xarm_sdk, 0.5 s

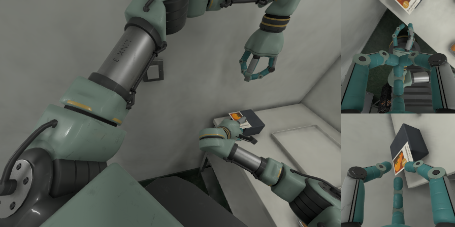R 584 68 140, 90 -17 -40, -35 27 -90, 27, tips 0 -22 147, 19 11 146, -19 11 146. L 580 107 360, 0 0 -100, 50 -87 0, 0, tips 0 9 133, 7 -2 134, -6 -3 134. Base. Head 39 46. Camera 90 52 624, 54 43 -72, 62 -78 0
right.set_servo_cartesian([583.8, 67.5, 139.9, -114.0, 10.5, -105.5])
right.set_gripper_position(163)
right.move_thumb(0.0, -21.9, 146.6)
right.move_index(18.5, 11.0, 146.5)
right.move_middle(-18.5, 10.7, 146.4)
left.set_servo_cartesian([580.1, 107.5, 360.3, -179.9, 0.1, 30.0])
left.set_gripper_position(0)
left.move_thumb(0.0, 8.6, 132.6)
left.move_index(6.6, -2.4, 133.9)
left.move_middle(-6.4, -2.9, 133.9)
base.move(0.0, 0.0, 0.0)
head.move(38.6, 45.8)

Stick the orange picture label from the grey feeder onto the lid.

right.set_servo_cartesian([595.5, 63.9, 101.7, -109.4, 9.2, -105.3])
right.move_thumb(0.0, -22.3, 146.3)
right.move_index(18.8, 11.2, 146.6)
right.move_middle(-18.6, 10.8, 146.6)
left.set_servo_cartesian([580.1, 107.4, 360.3, -179.9, 0.1, 30.0])
left.move_thumb(0.0, 5.4, 131.1)
left.move_index(0.6, -0.3, 130.3)
left.move_middle(-0.6, -0.7, 130.4)
base.move(-0.1, 0.0, 0.0)
head.move(38.5, 45.7)
